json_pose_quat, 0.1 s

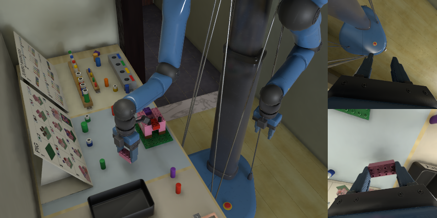R 472 -163 85, 4 0 -100, 8 100 0, 62. L 74 217 108, -19 1 -98, 9 100 -1, 46. Base. Camera 1059 440 1056, -60 -44 -67, -59 81 0
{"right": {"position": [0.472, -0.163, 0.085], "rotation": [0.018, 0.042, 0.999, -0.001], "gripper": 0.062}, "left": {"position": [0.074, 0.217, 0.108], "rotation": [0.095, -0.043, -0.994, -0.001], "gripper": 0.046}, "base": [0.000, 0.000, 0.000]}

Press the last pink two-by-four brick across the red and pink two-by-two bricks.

{"right": {"position": [0.446, -0.169, 0.098], "rotation": [0.020, -0.032, 0.999, -0.004], "gripper": 0.052}, "left": {"position": [0.073, 0.217, 0.108]}}
